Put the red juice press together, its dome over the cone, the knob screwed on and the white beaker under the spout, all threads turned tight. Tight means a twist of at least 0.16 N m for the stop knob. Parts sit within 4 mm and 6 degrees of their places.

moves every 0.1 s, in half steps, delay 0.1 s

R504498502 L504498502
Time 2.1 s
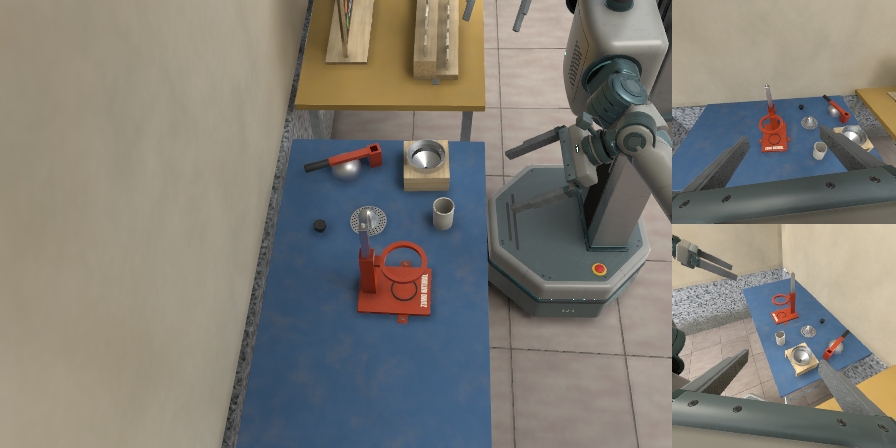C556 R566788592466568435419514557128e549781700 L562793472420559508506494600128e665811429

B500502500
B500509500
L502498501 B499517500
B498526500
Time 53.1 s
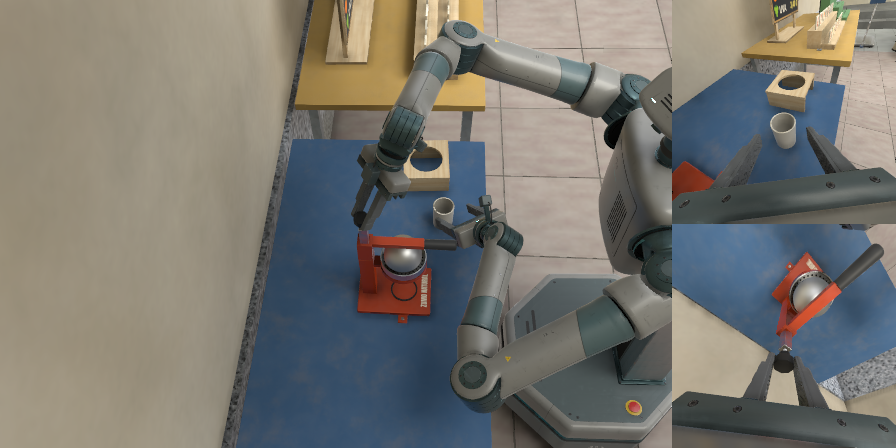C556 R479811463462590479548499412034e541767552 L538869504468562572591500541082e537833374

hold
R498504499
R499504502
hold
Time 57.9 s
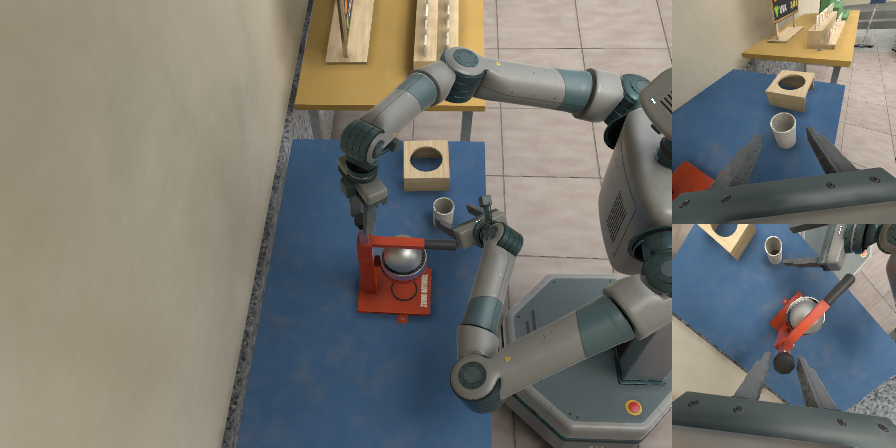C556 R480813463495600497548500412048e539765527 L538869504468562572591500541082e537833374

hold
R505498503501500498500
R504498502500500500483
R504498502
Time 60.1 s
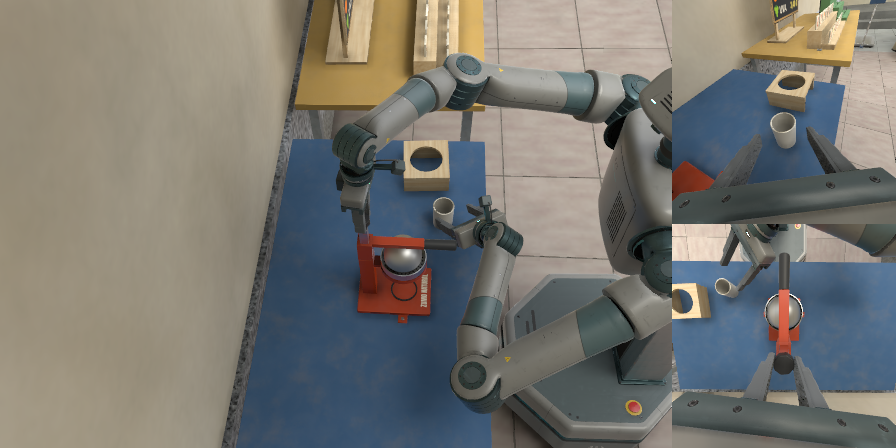C556 R480813463499600500466500406034e540764522 L538869504468562572591500541082e537833374

R505500504498642499500
R505500504498642499500
R505500504498642499500
R505500504500642500500e505490494
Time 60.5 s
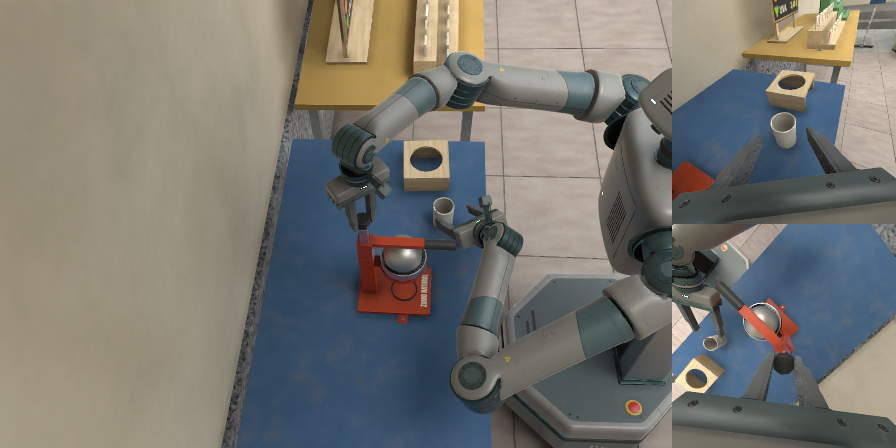C556 R480813463500600500409500458034e540763522 L538869504468562572591500541082e537833374

R505500504500642500500
R506500505500640500500
R506500505500640500500
R506500505500640500500
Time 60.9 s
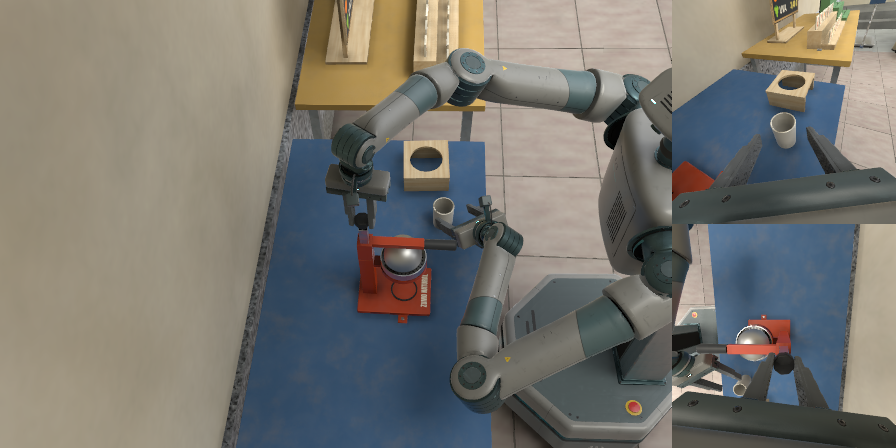C556 R480813463499600500406500534034e541761522 L538869504468562572591500541082e537833374

R506500505501642498500
R506500505501642498500
R506500505501642498500
R507500503499642497500
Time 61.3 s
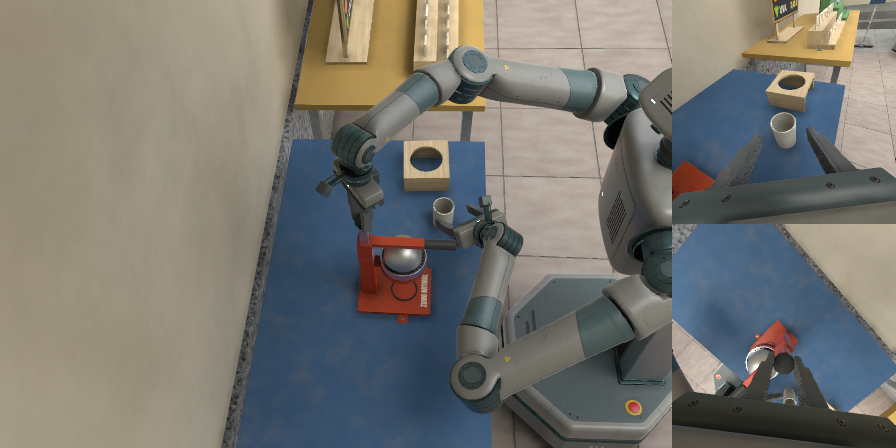C556 R480813463499600500458500591034e542759521 L538869504468562572591500541082e537833374

R507500503498640499500
R507500503498640499500e505486489
R507500503498640499500
R507500503498642499500
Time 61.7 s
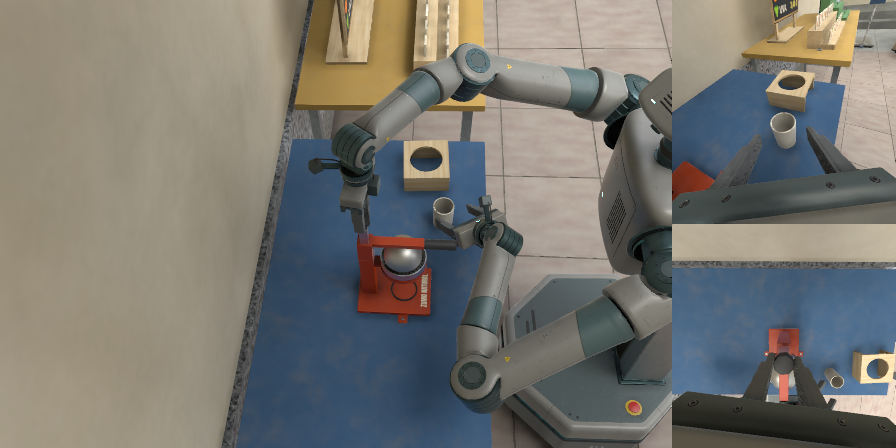C556 R480813464499600500534500594034e543757521 L538869504468562572591500541082e537833374

R507500503498642499500
R507500503498642499500
R507500503498640499500
R507500503500640500500
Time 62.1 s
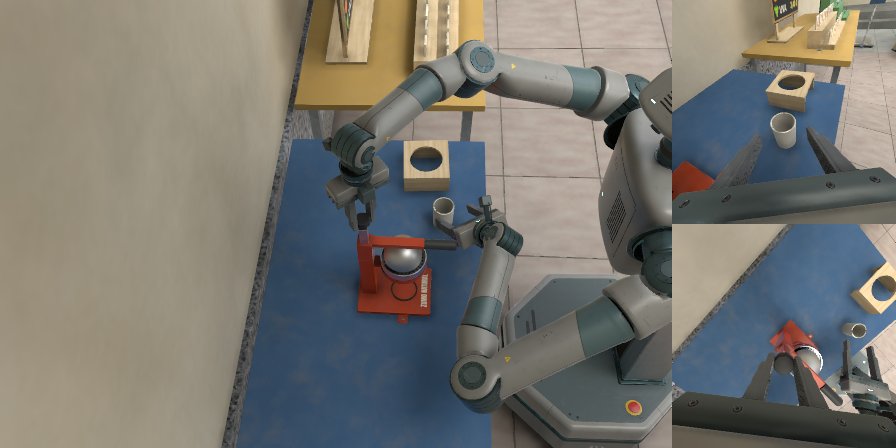C556 R480813464500600500591500542034e544754520 L538869504468562572591500541082e537833374

R505500503500636500500
R505500503500616500500
R505500503500588500511
R505500503500552500500
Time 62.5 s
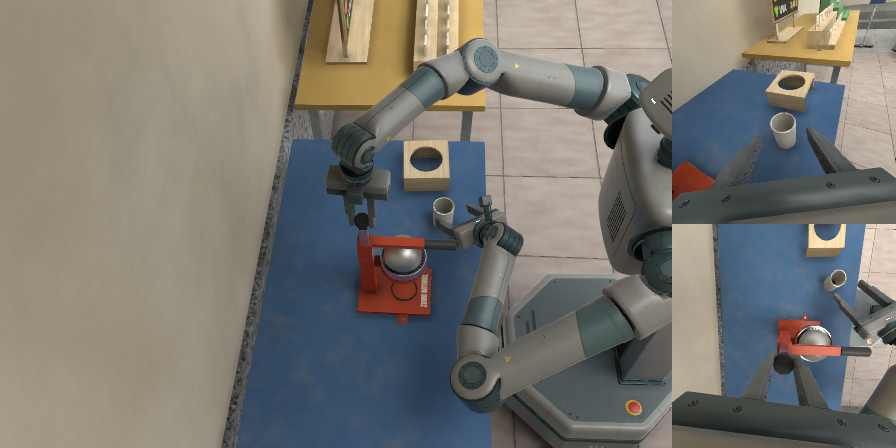C556 R480813464499600500596501473034e546751519 L538869504468562572591500541082e537833374

R505498503500526500500
hold
hold
hold
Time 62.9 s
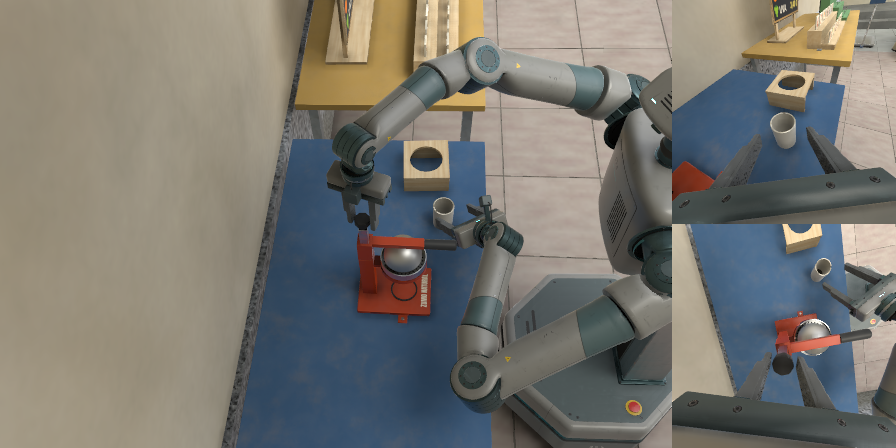C556 R480813464500600500590500457045e546751519 L538869504468562572591500541082e537833374

hold
R504498502500454500500
R504498502500408500500
R501500503500372500500
R501500503500358500500
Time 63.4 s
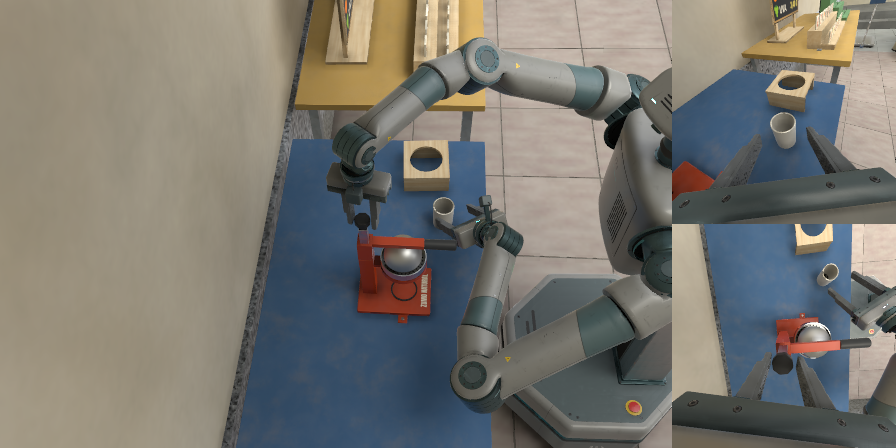C556 R480813464500600500597500476045e546751519 L538869504468562572591500541082e537833374

R503500504500354500500
R504498502500352500500
R504498502500352500500
R504498502500352500500
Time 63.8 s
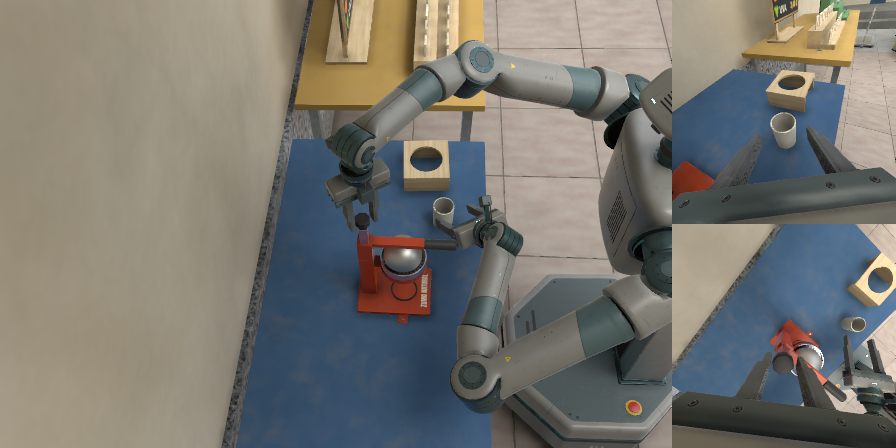C556 R480813464500600500585500553045e544755520 L538869504468562572591500541082e537833374

R504498502500352500500
R504500502500352500500
R504498502499352502500e492514498
R504498502499354502500
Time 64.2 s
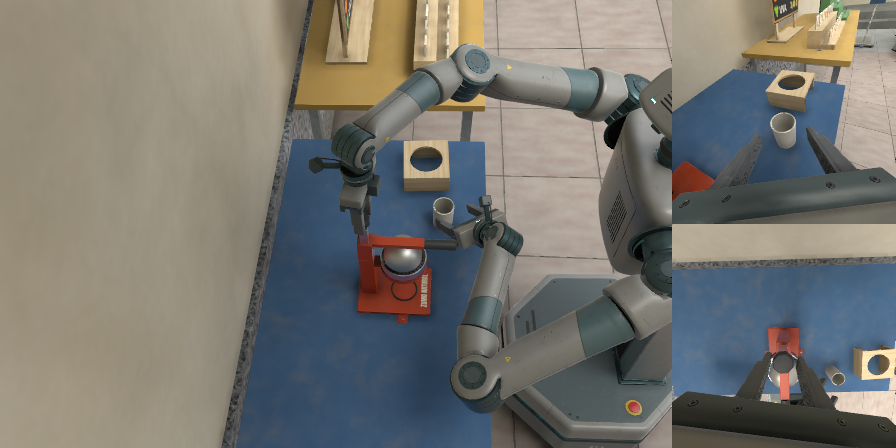C556 R480813464500600500518500598045e543758521 L538869504468562572591500541082e537833374

R504498502500354500500
R504498502500352500500
R501498503500352500500
R502498501500352500500
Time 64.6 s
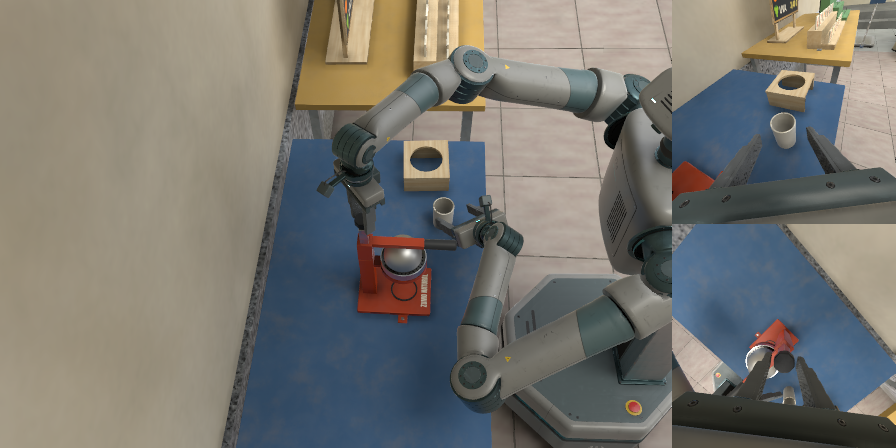C556 R480813464500600500439500580045e542760521 L538869504468562572591500541082e537833374

R504498502500352500500
R504498502500352500500
R504498502500352500500
R503498504500352500500
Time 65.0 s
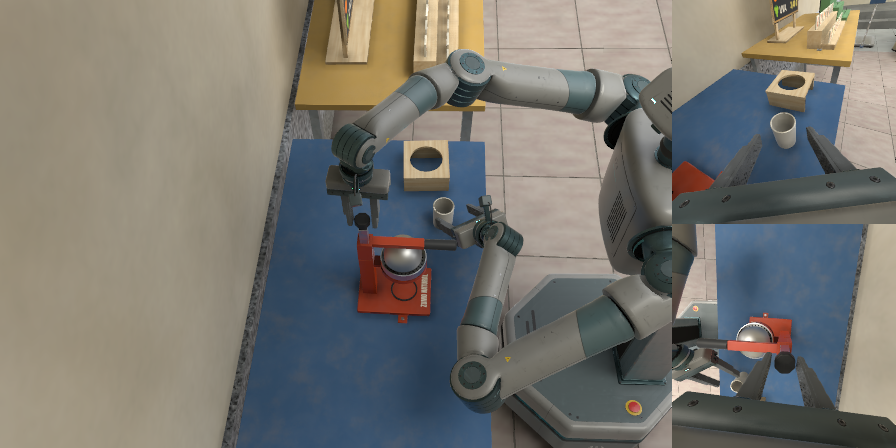C556 R480813464500600500400500508045e541762522 L538869504468562572591500541082e537833374

R504498502500352500500
R504500502500352500500
R504500502500352500500
R504500502500360500500
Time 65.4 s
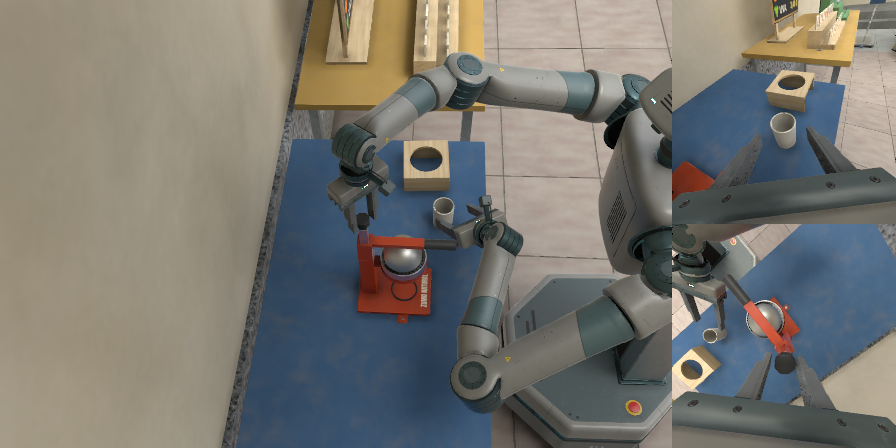C556 R480813464500600500427500432045e540764522 L538869504468562572591500541082e537833374

R504498502500400500500
R504498502500444500500
hold
R502498501499494502486
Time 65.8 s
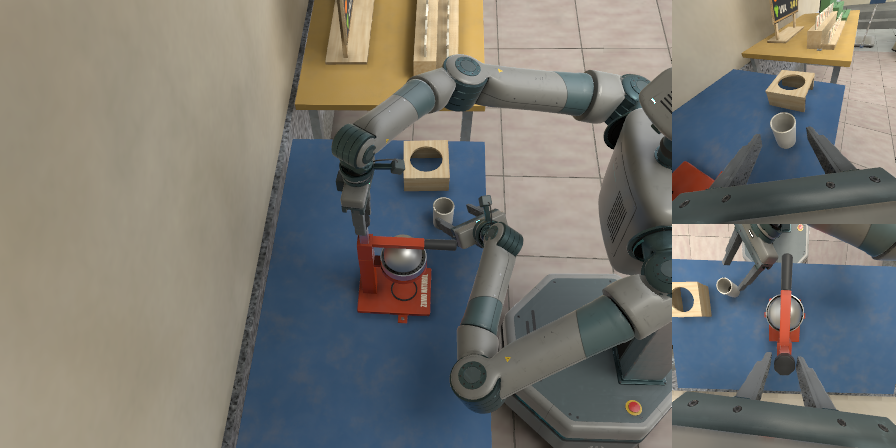C556 R480813464500600500480500402045e540765522 L538869504468562572591500541082e537833374

hold
R503498504500500500500
R503498504500500500495
hold
